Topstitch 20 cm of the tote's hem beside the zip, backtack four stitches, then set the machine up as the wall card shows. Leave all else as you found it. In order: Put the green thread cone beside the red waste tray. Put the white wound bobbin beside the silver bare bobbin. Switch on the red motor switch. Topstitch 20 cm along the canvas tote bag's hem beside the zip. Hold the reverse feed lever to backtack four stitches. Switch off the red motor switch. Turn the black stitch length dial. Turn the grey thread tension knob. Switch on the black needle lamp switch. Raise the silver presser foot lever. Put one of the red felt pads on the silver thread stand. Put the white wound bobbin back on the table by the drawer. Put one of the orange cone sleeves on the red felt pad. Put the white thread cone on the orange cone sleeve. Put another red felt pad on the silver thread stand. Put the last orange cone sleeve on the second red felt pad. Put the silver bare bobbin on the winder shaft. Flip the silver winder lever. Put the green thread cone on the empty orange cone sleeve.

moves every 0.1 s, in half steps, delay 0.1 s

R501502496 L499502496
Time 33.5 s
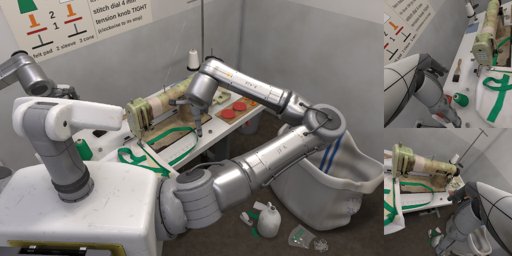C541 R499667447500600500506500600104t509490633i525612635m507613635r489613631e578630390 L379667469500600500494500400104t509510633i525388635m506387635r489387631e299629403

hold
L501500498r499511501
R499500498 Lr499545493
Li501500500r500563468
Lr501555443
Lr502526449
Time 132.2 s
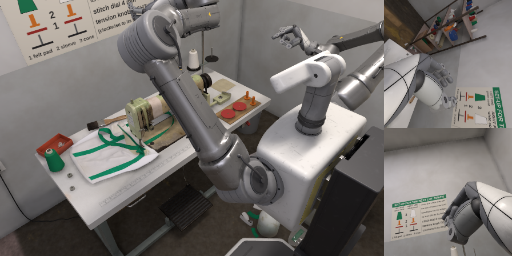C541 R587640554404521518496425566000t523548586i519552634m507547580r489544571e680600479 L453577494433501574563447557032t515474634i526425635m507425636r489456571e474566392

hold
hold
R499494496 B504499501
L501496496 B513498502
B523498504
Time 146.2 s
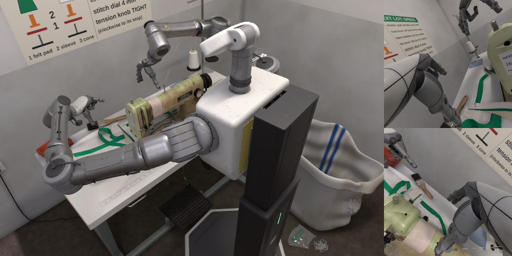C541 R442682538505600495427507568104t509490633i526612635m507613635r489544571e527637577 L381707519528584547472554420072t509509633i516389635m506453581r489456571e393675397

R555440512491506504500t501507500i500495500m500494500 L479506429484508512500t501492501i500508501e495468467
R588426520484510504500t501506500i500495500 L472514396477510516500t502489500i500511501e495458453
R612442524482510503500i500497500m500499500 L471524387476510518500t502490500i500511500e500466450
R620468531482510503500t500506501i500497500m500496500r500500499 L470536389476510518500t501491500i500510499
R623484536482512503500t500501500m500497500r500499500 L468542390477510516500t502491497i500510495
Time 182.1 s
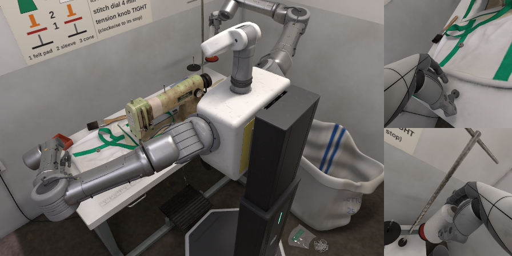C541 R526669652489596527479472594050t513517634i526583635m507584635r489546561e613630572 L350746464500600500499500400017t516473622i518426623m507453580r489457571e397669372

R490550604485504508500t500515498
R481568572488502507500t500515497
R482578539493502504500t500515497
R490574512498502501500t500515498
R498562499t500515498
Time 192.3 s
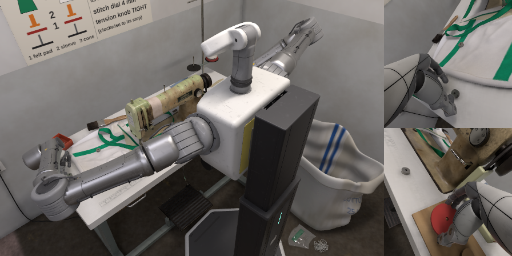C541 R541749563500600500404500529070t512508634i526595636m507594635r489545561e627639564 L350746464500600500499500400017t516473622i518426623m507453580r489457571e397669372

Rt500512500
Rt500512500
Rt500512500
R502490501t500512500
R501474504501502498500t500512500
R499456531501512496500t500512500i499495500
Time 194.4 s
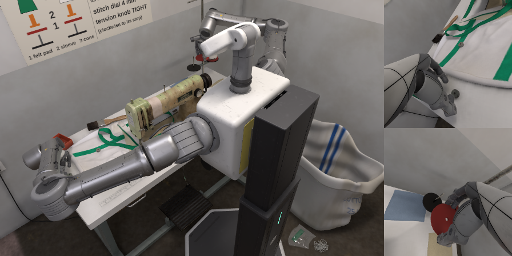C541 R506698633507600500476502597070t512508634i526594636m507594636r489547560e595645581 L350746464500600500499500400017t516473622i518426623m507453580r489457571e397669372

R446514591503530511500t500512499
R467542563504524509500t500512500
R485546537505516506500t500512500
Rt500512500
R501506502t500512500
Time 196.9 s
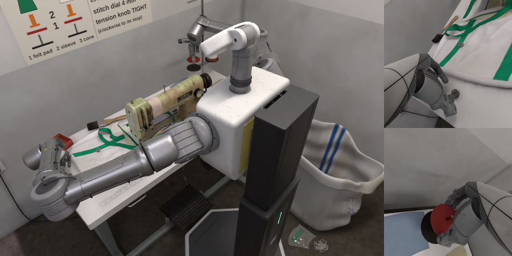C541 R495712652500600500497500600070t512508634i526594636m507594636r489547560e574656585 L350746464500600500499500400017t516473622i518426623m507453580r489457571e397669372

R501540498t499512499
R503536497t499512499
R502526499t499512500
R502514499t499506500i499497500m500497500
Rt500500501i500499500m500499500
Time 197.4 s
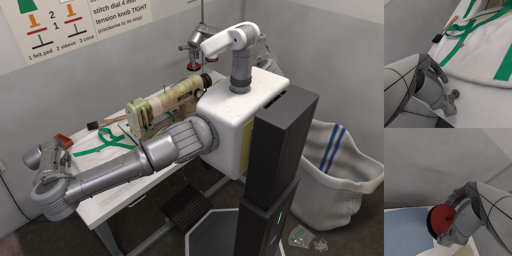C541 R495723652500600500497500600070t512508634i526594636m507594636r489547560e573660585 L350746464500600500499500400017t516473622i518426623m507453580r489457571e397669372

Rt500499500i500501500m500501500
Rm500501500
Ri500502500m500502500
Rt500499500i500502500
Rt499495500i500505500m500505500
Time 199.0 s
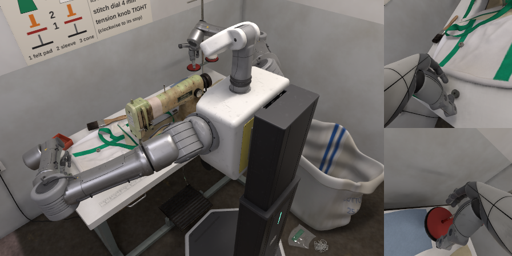C541 R495716652500600500497500600085t510501634i526601636m507602636r489543571e573659585 L350746464500600500499500400017t516473622i518426623m507453580r489457571e397669372

R548446422491508504500t501508500i500492500m500492500
R566482403489510503500t502510500i500490500m500490500
R573506394486512504500t502511500i500489500m500489500
R577516393482516503500t502511500i500489500m500489500
R581520395483516501500t502510501i500489500m500489500
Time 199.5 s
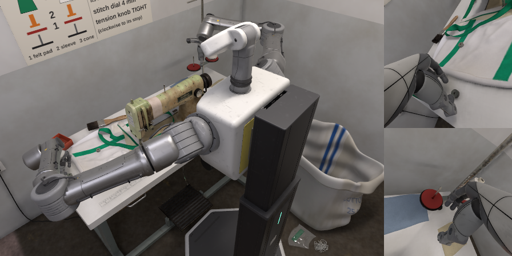C541 R509707629496600493506507600059t512513634i526588636m507589636r489543571e592649582 L350746464500600500499500400017t516473622i518426623m507453580r489457571e397669372

R586522398483516501500t502509501i500489500m500489500
R591522404483518501500t501508500i500494500m500494500
R600522415485520500500t501503500i500495500m500495500
R607524425488520499500i500499500m500499500
R617526441493518496500t500504499i499496499m500496499r500500499
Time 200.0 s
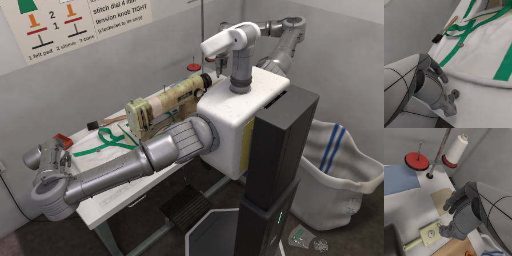C541 R533713604492598483522519596035t514525634i526576636m507576636r489543571e614640573 L350746464500600500499500400017t516473622i518426623m507453580r489457571e397669372

R625526457495518494500t500501500i500499500m500499500r499500500
R627528464502520494500t500502500m500499500r500500501
R625532466509520492500r500500501
R617542457515518490500
R602554451520516487500
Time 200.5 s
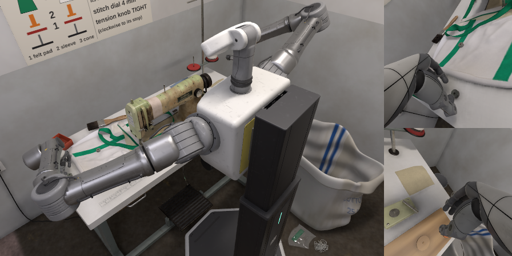C541 R566721593494599487540514591032t515526634i526575636m507575636r489543572e628621558 L350746464500600500499500400017t516473622i518426623m507453580r489457571e397669372

R568566460518512489500
R534568477515508492500
R514544489
R503516497
hold
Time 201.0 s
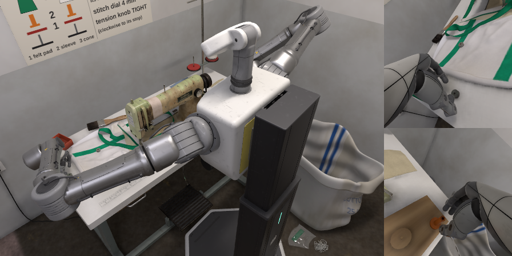C541 R579736586499600500547501588032t515527634i526575636m507575636r489543572e629625559 L350746464500600500499500400017t516473622i518426623m507453580r489457571e397669372

hold
R502518501
R503540503
R504546501
R502540499
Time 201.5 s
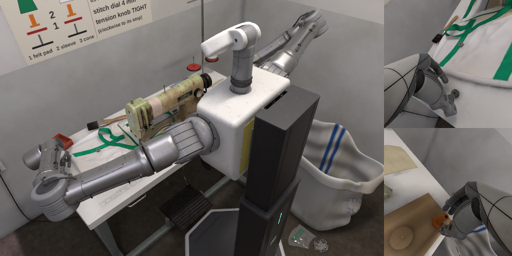C541 R579741586500600500547500588032t515527634i526575636m507575636r489543572e629629560 L350746464500600500499500400017t516473622i518426623m507453580r489457571e397669372

R501530498
R501520498
R501510498
hold
hold
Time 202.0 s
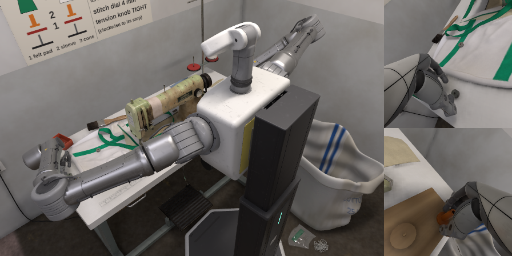C541 R579748586500600500547500588032t515527634i526575636m507575636r489543572e628636563 L350746464500600500499500400017t516473622i518426623m507453580r489457571e397669372

Rt500502500i500497500m500498500
Rt501506500i500494500m500494500
hold
Rt501505500i500494500m500494500
Rt501505500i500494500m500494500
Rt501504500i500494500m500494500
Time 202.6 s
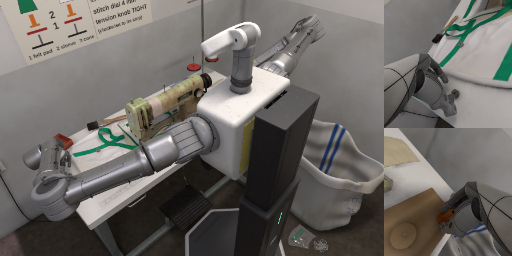C541 R579748586500600500547500588019t516533634i526568636m507568636r489543572e628636563 L350746464500600500499500400017t516473622i518426623m507453580r489457571e397669372

Rt501504500i500494500m500494500
Rt501504500i500495500m500495500
Rt501505500
Rt500503499i499498499m500498499r500500499
Rt501509497i499496498m500496497r500500497
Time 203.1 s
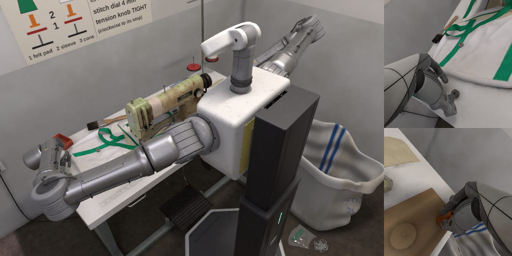C541 R579748586500600500547500588008t516537635i526561636m507561636r489543572e628636563 L350746464500600500499500400017t516473622i518426623m507453580r489457571e397669372

Rt501512495i498494497m499494496
Rt501512496r500500497
Rt501512496i498493498r500500497
Rt500512496r500500497
Rt500512496r500500497
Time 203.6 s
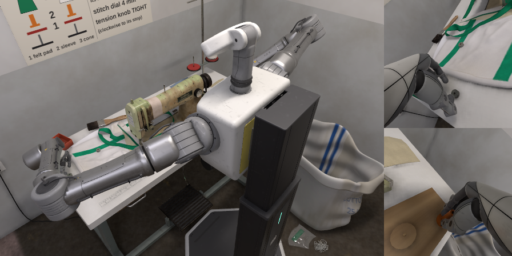C541 R579748586500600500547500588005t517539634i525561635m506560635r489543567e628636563 L350746464500600500499500400017t516473622i518426623m507453580r489457571e397669372

Rt500512496i499493497r500501497
R500494500t500511496r500501497
R498468501t500512496r500501497
R489440509499498498500t500511496r500501497
R457430531493492494500t500511496
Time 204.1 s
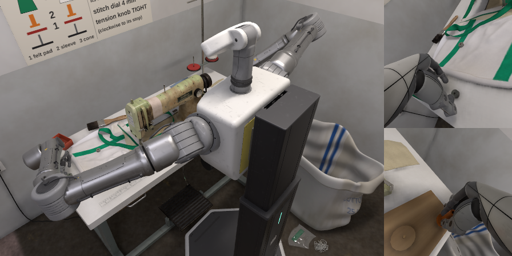C541 R579743587500600500547500588005t517539633i526560635m506560635r489544562e628634562 L350746464500600500499500400017t516473622i518426623m507453580r489457571e397669372

R425432555490484493500t500511496r500501498
R409438567488482492500t499511496r500502499
R407442569490482493500t499511496
R406442566493480496500t499511497e460534536
R407440562496480499500t499511497e454530536
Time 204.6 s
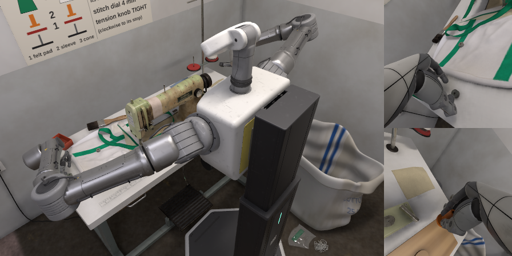C541 R558726603508599491534506594005t517539633i526560635m506560635r489547560e623635566 L350746464500600500499500400017t516473622i518426623m507453580r489457571e397669372

R405438562498482501500t499511496
R405438560499482504500t499512496m500495498
R406438558503482505500t499512496
R407438554505482506500t499511496
R405436553505484506500t498511496
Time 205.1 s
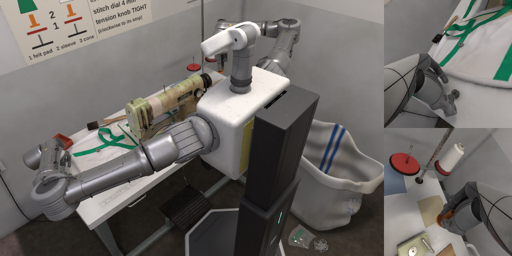C541 R532709619508599490517508598005t517539633i526560635m506560635r489547560e609643576 L350746464500600500499500400017t516473622i518426623m507453580r489457571e397669372

R407436554507484506500t498511496
R406438558508484509500t498511496
R409444563508486509500t498511496
R415464577508486507500t498511496
R427492587508486507500t498511496
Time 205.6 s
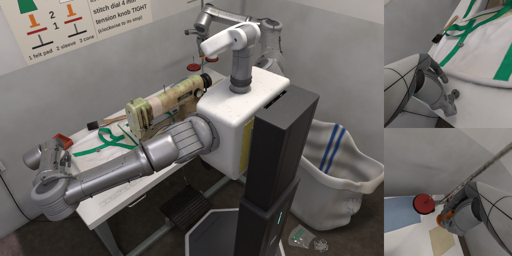C541 R506693636504600495502505600005t517539633i526560635m506560635r489547560e589646583 L350746464500600500499500400017t516473622i518426623m507453580r489457571e397669372

R451526573508490507500t498511497
R475548551508494507500t498511497
R493538525t498511496
R502514507t497512496
R502502499t497512496
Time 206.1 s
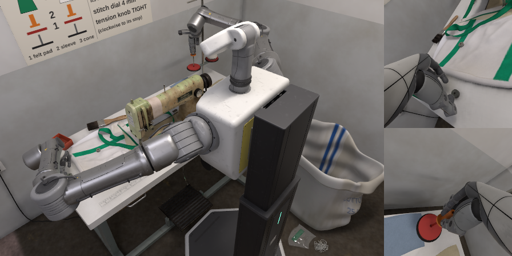C541 R496700651500600499495501600005t517539633i526560635m506560635r489547560e575651585 L350746464500600500499500400017t516473622i518426623m507453580r489457571e397668372

R502500499t497511496
Rt497511496
Rt497511496
Rt497511496
Rt497511496
R502498499t497511496
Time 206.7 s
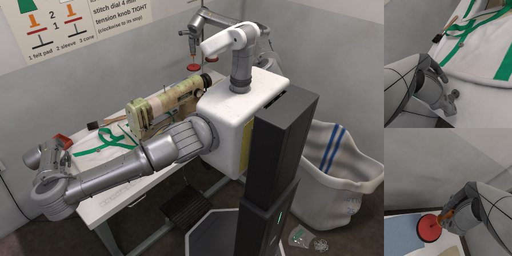C541 R496700651500600500495500600005t517539633i526560635m506560635r489547560e576651585 L350746464500600500499500400017t516473622i518426623m507453580r489457571e397669372

Rt497511496
Rt496511496
Rt496511496
R502498501t496511496
R501500502t496511496
R501502502t496511496
R500504500t496511497
R501506498t496511497
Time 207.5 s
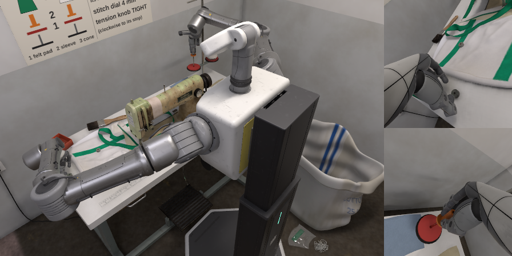C541 R496701652500600500495500600005t517539633i526560635m506560635r489547560e576651585 L350746464500600500499500400017t516473622i518426623m507453580r489457571e397669372

R502506499t496511496
R502504499t496512496m500496498
R502504499t495512496
R501504498t495511496
Rt495511496
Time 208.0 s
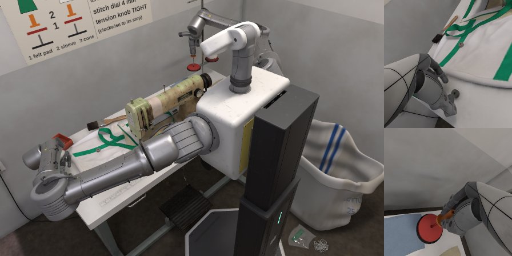C541 R496702652500600500495500600005t517539633i526560635m506560635r489547560e575652585 L350746464500600500499500400017t516473622i518426623m507453580r489457571e397669372

Rt495511496
Rt495511496
Rt495511496
Rt495511496
Rt495511496
R503496497t495511496
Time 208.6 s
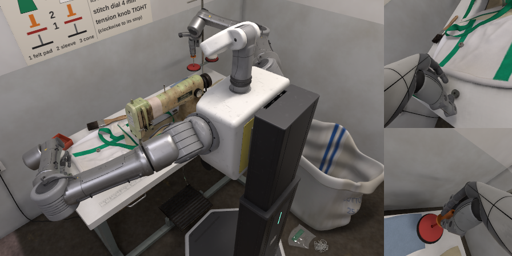C541 R495703652500600500495500600005t517539633i526560635m506560635r489547560e575652585 L350746464500600500499500400017t516473622i518426623m507453580r489457571e397669372

Rt494511496
Rt494511496
Rt494511496
Rt494511496
R501502498t494511496
R501518498t494511496
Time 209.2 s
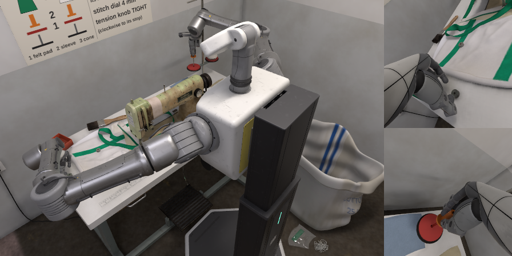C541 R496703651500600500495500600005t517539633i526560635m506560635r489547560e576652585 L350746464500600500499500400017t516473622i518426623m507453580r489457571e397669372

R501534498t494511497m500496499
R502542499t494511497
R502544499t494511496
R501542496t494511496
R501540496t494511496
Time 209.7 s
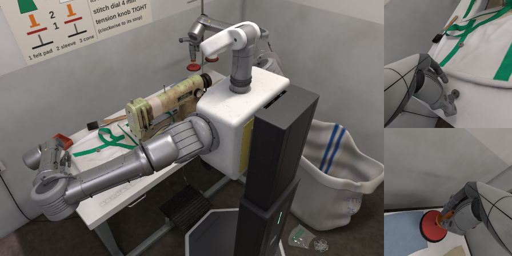C541 R496712652500600500495500600005t517539634i526560635m506560635r489547560e575656585 L350746464500600500499500400017t516473622i518426623m507453580r489457571e397669372

R501532498t494511496
R502520499t496508497i499496498m500497498
R502508499t498503499i500499499m500499499
Rt500499500i500501500m500501500
hold
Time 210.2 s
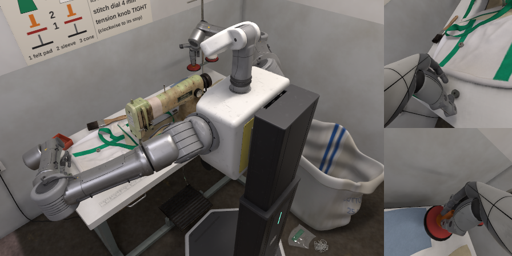C541 R496720651500600500495500600006t517538633i526560635m507561635r489547560e575659585 L350746464500600500499500400017t516473622i518426623m507453580r489457571e397669372

Rt500499500i500501500m500501500
Rt500499500m500501500
Rt500497500i500503500m500503500
Rt499493500i500509500m500510500r500499503
Rt499493500m500510500r500497506
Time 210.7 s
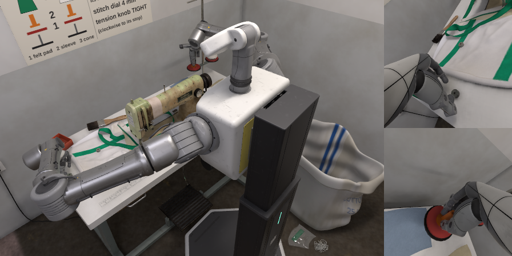C541 R496720651500600500495500600010t516536634i526563635m507563635r489547560e575659585 L350746464500600500499500400017t516473622i518426623m507453580r489457571e397669372

Rm500507500r500497507
Rt500499500m500502500r500498507
Rr500499505
hold
Rr500500502
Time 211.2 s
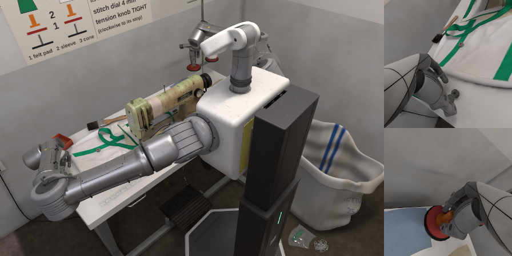C541 R496719651500600500495500600025t515530634i526571635m507572635r489543569e575659585 L350746464500600500499500400017t516473622i518426623m507453580r489457571e397669372

hold
hold
L502516499
L502532499
R501500498 L502530499
L501520498
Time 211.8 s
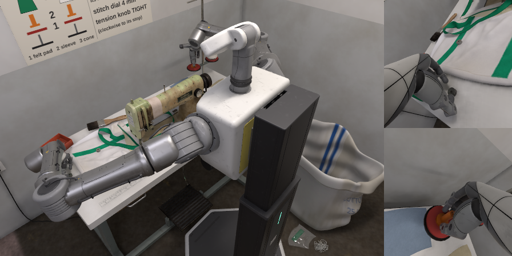C541 R496720651500600500495500600025t515530634i526571635m507572635r489543571e575659585 L350751464500600500499500400017t516473622i518426623m507453580r489457571e397671373

L501516498
L502514499
L502508499
hold
hold
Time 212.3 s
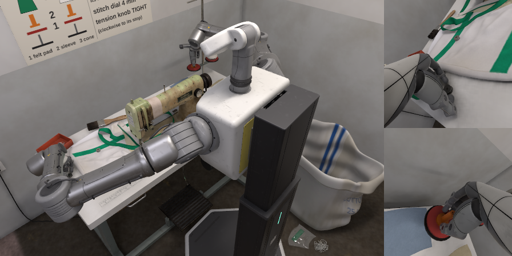C541 R496720651500600500495500600025t515530634i526571635m507572635r489543571e575660585 L350755464500600500499500400017t516473622i518426623m507453580r489457571e398674374

hold
hold
hold
L502496499
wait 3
L501500498
L502502499
L502502499t501496500i500503500
Lt501493500i500506501
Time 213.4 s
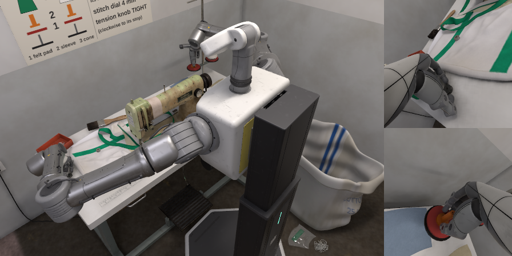C541 R496720651500600500495500600025t515530634i526571635m507572635r489543571e575660585 L350755464500600500499500400017t516473622i518426623m507453580r489457571e398674373

Lt502490500i501509501
L502502499t500499500i500501500
L501504498t501496499i501504499m500500498r500499498
Lt500496498i500504498m500500496r500500497
Lr500500497
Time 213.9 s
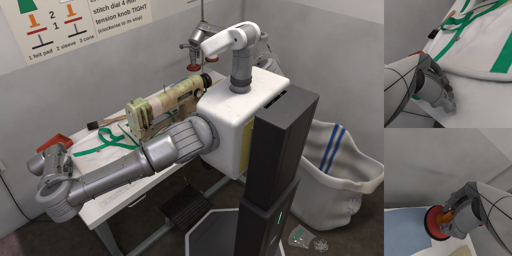C541 R496720651500600500495500600025t515530634i526571635m507572635r489543571e575660585 L350755464500600501499501400008t517466622i518432623m507453580r489457571e398674374

Lt500496499m500500497r500500497
Lt500496499m500500497r500500497
Lt500496499m500500497r500500497
L503504497t500496499m500500497r500499497
Lt500496499m500500497r500499497
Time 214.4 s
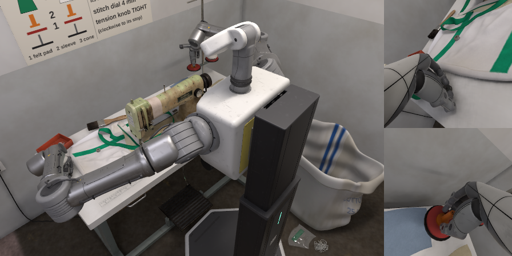C541 R496720651500600500495500600025t515530634i526571635m507572635r489543571e575660585 L350755464500600501499501400006t517465622i518433623m507453574r489457566e398674374

hold
Lt500496499m500499497r500499498
L502502499
hold
hold
R503444497 L503462497
